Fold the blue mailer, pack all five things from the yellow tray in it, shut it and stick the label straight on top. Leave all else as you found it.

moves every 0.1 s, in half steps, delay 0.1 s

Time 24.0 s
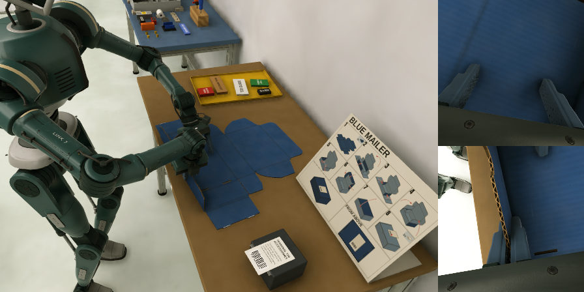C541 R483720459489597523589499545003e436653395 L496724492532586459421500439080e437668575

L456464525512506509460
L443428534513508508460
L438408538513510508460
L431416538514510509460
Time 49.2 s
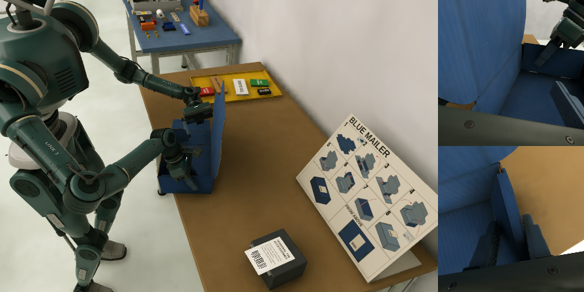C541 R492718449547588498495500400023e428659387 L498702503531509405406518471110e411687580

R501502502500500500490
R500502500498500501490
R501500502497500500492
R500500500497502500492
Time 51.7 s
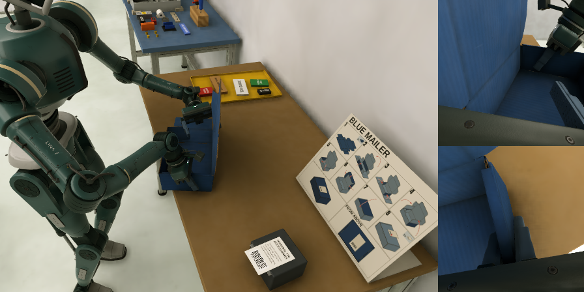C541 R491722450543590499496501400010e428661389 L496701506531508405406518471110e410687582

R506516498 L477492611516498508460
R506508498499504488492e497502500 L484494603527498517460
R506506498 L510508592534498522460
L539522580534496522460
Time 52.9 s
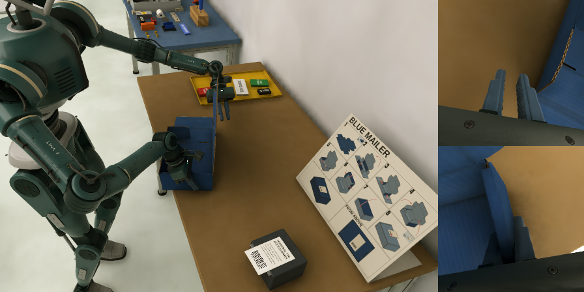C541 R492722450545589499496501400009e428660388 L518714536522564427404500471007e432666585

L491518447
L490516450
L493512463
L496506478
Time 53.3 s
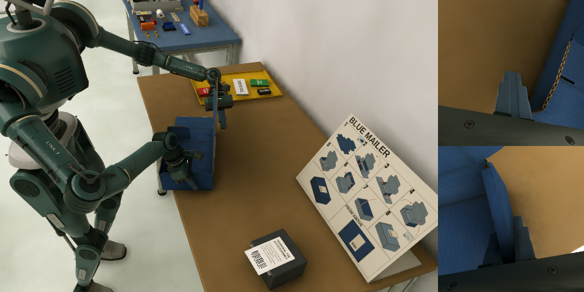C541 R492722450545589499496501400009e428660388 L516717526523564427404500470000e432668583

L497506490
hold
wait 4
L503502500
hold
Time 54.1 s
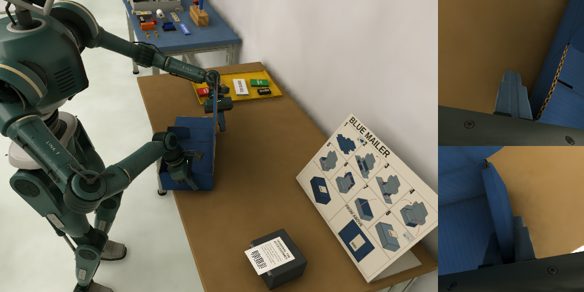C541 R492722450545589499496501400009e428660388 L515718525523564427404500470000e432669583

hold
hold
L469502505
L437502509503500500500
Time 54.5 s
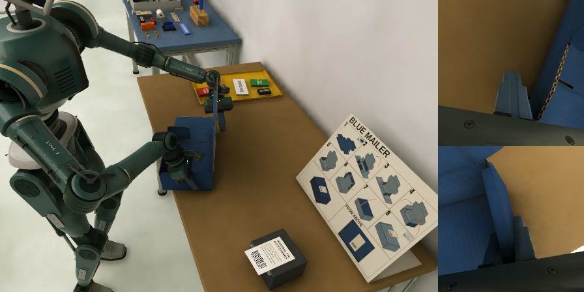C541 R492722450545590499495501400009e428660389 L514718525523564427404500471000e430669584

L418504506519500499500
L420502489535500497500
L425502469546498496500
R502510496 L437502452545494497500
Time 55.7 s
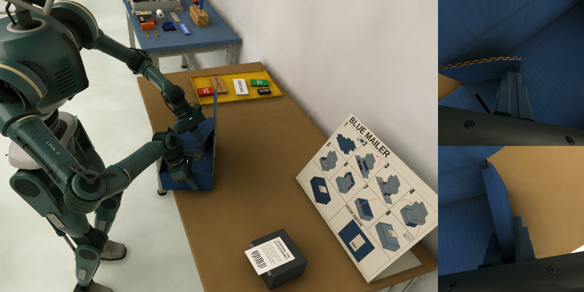C541 R492722450545589499495501400009e428660388 L498718500552577462427516434000e426676581

L521500492
L514500495
hold
L497498502
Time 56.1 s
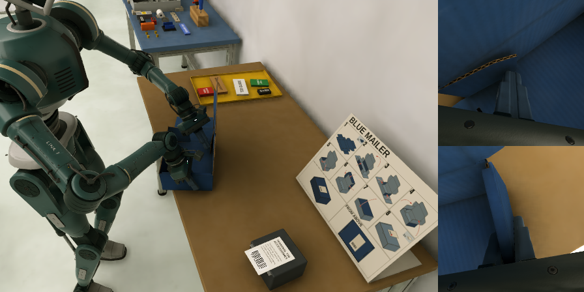C541 R492722450545589499495501400009e428660389 L501718499552577462427516434000e428676579

L473486515
L450470527
L441454531
L445446530
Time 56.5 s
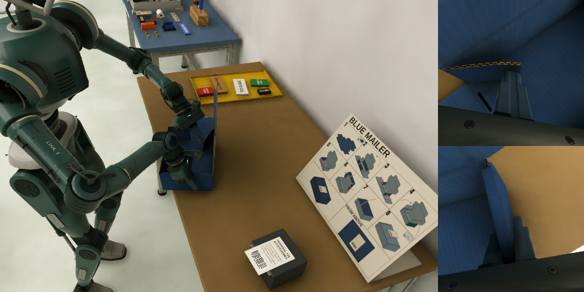C541 R492722450545589499495501400009e428660388 L493712503552576462427517434000e423674586

L455440533500498503500
L468442541496494505500
L503448558487482512500
R504510499 L536456575480468520540
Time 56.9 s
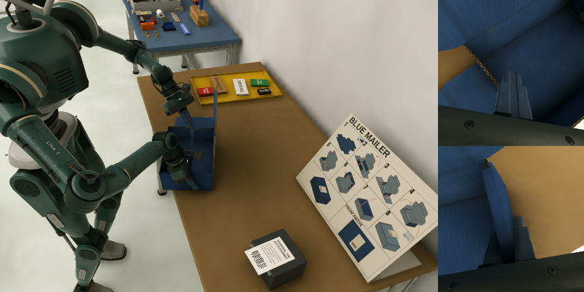C541 R492722450545589499495501400009e428660389 L487700512552577462431511429000e419669595

R512508499501502494500 L556460586476462525540
R520506500505500494500 L558462586475462523540
R528504501510500493500 L557462587475462523540
R533504501512500493500 L551464589475462523540
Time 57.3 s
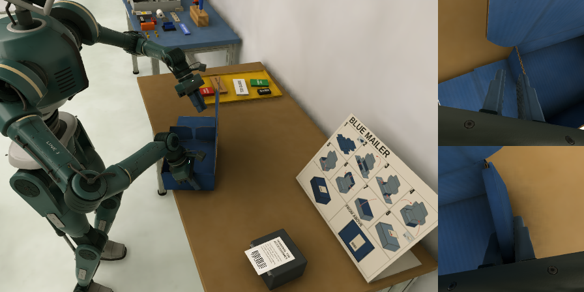C541 R495722450545589502495504400009e428660389 L498691530549578462453487413025e418662601

R537502500514498495500 L540478595475462523539
R537502500514498495500 L530494602475462523500
R537500503514498495504 L515512608473460525500
R535498504515498494500 L505524608475462523500
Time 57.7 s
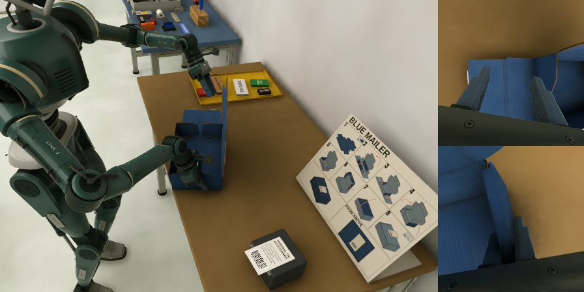C541 R501721450545588510496513401009e429660389 L504689550546579460482464409061e413658607

R536498501515498494500 L504536606482472516500
R533498501515498497500 L508546591490486507500
R527498503510498497500 L508570548497494502500
R517498503508500497500 L508590501
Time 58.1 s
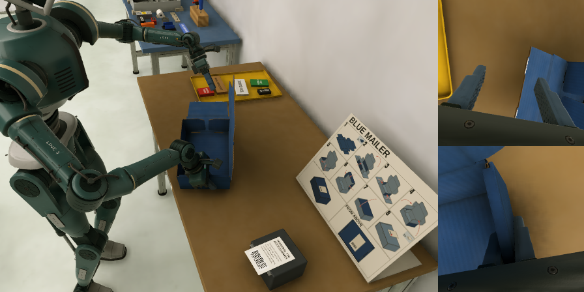C541 R508721451547586519498523403009e429660390 L505699569546578459498454411064e407657610

L506588471
R503500500 L503566468
L500536480
L500514493
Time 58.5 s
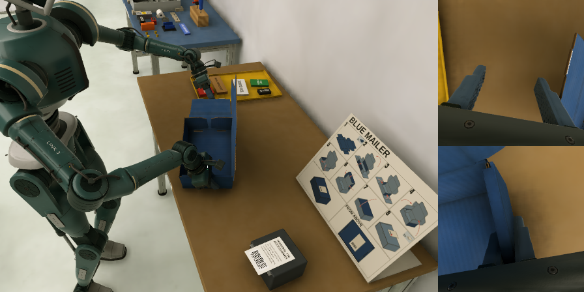C541 R509720451547586520498524403009e429660390 L506713563546579459498455411064e409664606

R500500500
hold
L500500500
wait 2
R497500500
hold
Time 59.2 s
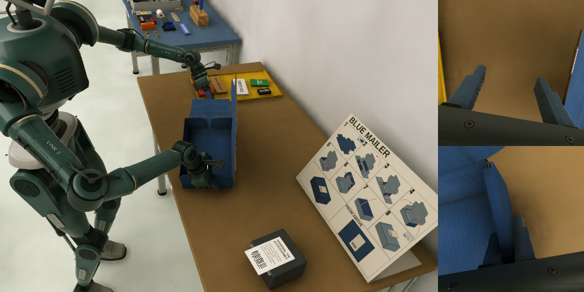C541 R509720451547586520498524403009e429660390 L506713563546579459498455411064e409664606

hold
hold
L498494474498500501500
R500500500499500498500 L499488448
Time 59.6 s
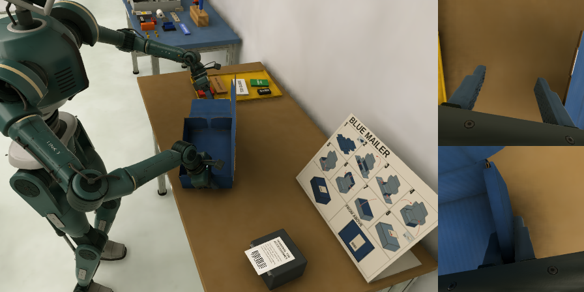C541 R508720451547586520498524403009e429660390 L506713562546579459498454411064e409664606

R500502500492500499500 L501480434
R501504504483500500500 L503472436
R502506506477498499500 L504466438
R502508506477498499500 L507460435504500499500
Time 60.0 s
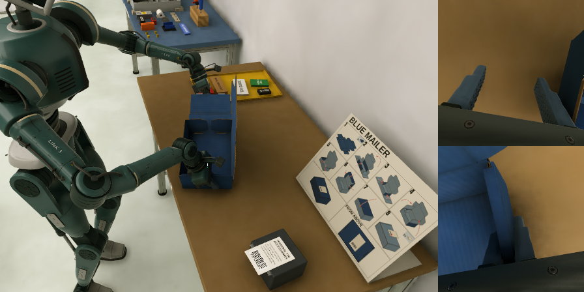C541 R508721451546588511497514401009e431659393 L506707549546579458498454411064e413666602

R499508506478500497500 L507456428507500500500
R501510504479500495500 L504454425512500499500
R500510503485500496500 L502460422514500499500
L502470422517500500500
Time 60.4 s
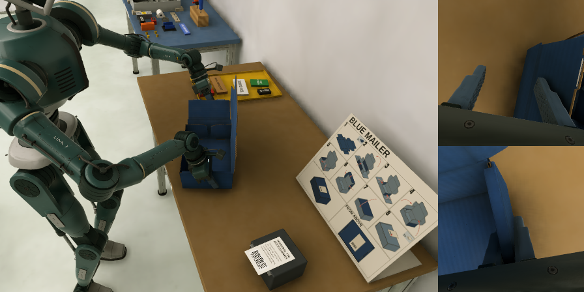C541 R508721452545589500498501400009e435658397 L507699533546581465498461408064e422666595

L504484428524500499500
L504492435534500499500
L504504445537500500500
L502516446536500498500
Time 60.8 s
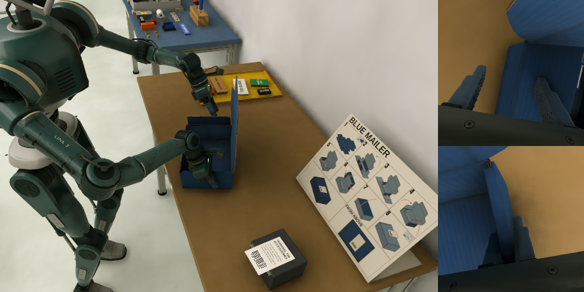C541 R508721452545589500497501400009e435658397 L508697520546587484498483402064e434666583

L502532456530500497500
L502544466524502499500
L504556482
L505562496504500502476
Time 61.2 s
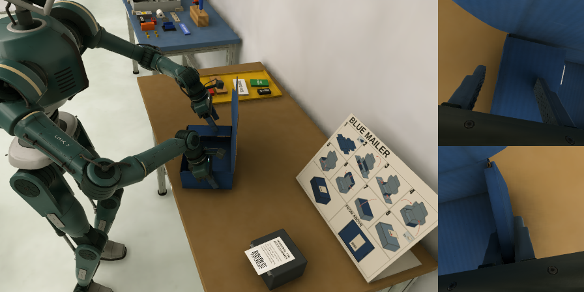C541 R508721452545590499497500400009e435658398 L509704512547588499498500400064e439667572

L504560512
R500506503500498493525 L503552518
R501502502 L503540518
R500494500 L502530509
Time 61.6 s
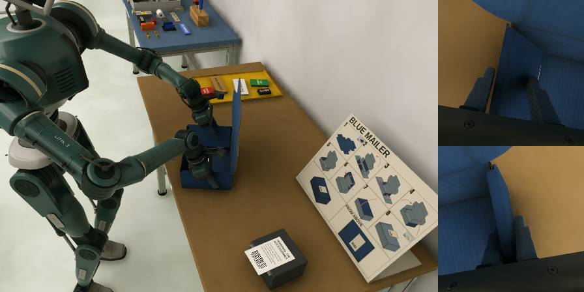C541 R508721452545589499498500400021e435658398 L509714514547588499498500400040e436670573

R500490500 L500524503
R502486499 L500518500
L501512502
hold
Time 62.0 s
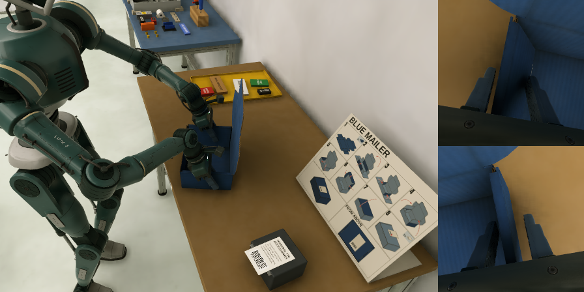C541 R508719452547588499498500400034e435658397 L509717514547588499498500400040e436671572

L500504503
L500502503500500500460
hold
hold
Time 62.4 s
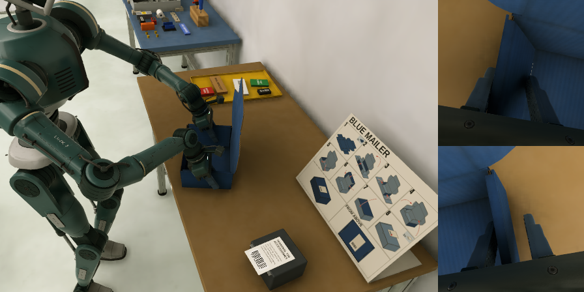C541 R508719452547588499498500400034e435658397 L509718515547588499498499400032e436671573

hold
hold
hold
R500500500
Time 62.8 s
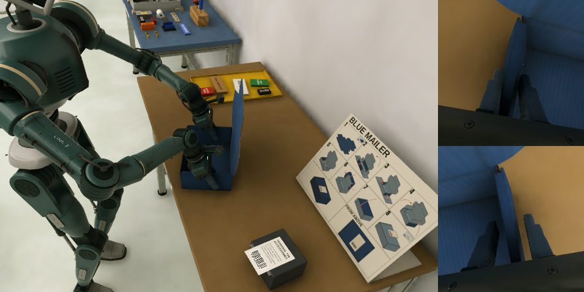C541 R508719452547588499498500400034e435658397 L509717515547588497498498400020e435671573

hold
hold
hold
hold
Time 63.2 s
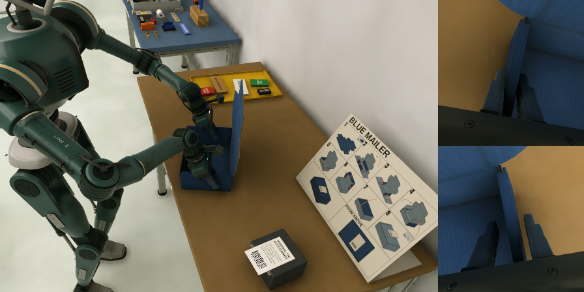C541 R508719452547588499498500400034e435658397 L509717515547588498499498400012e435671573

hold
L499506498503502500517
L499508498
hold
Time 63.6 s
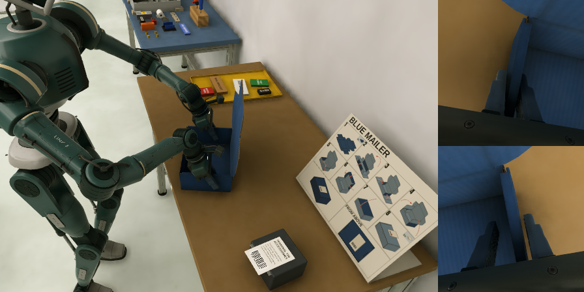C541 R508719452547588499498500400034e435658397 L509718515547588499498500400022e436672572

L500502500
L500502500500500500474
hold
hold
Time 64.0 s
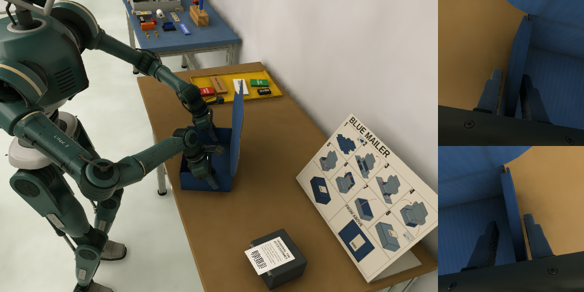C541 R508719452547588499498500400034e435658397 L509719515547588499498500400015e435672572

hold
hold
hold
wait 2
L500504500500500500508
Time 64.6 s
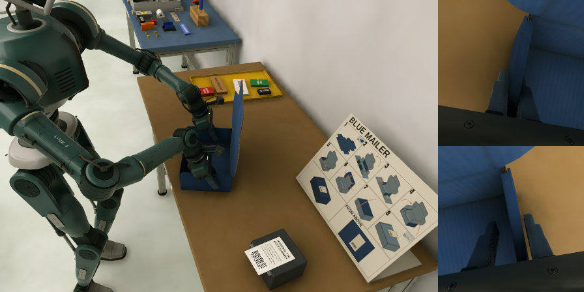C541 R508719452547588499498500400034e435658397 L509719515547588499498500400009e436672572

L500512500
L500520500
L500530500
L500536500
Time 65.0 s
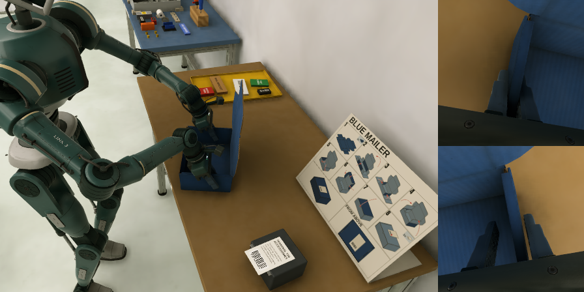C541 R508719452547588499498500400034e435658397 L509719515547588499498500400010e435672572

L500540500501500502508
L500546500
L500550500
L501550502
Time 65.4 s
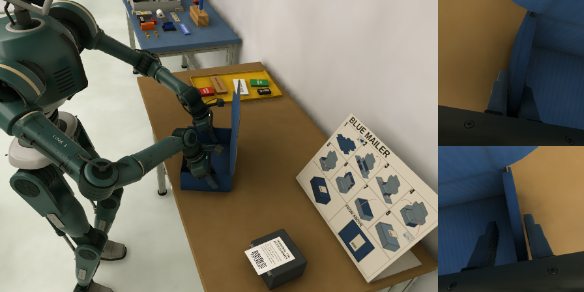C541 R508718452548588499498500400034e435658397 L509721514545589500498501400010e436672571

L501548502499500496500
hold
L503546500
hold
hold
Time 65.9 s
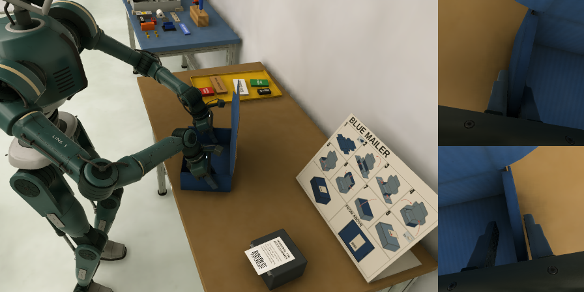C541 R508719452548588499498500400034e435658397 L509722514544590499498500400010e436672571

R504496499 L503518500500500493524
R502484499 L498488501
R486454501502496499500 L484446502
R466426501505490496531e491466457 L464410505
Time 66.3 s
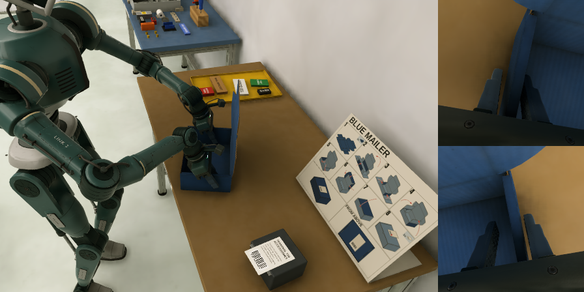C541 R507715452547588500499500400034e434656395 L508718514544590499498500400033e436672573

R464424499510472490500 L449400518
R474444495515456484500 L445414536499502498500
R481456491520446480500 L445440563502510503500
R481458487522444479500 L444466586506518511540
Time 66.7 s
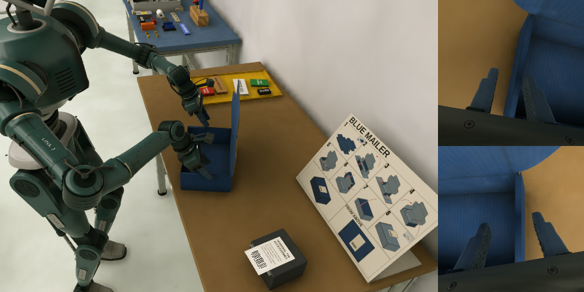C541 R501701451553582522527509404064e426651380 L497700522546589498495500400034e432667585

R483458483519444479500 L446484599508524514540
R485460479519444479500e447466445 L449492602506526515539
R489464476519448481500e459464458 L454496596506524515500
R491468472517454483500 L458496588507522512500
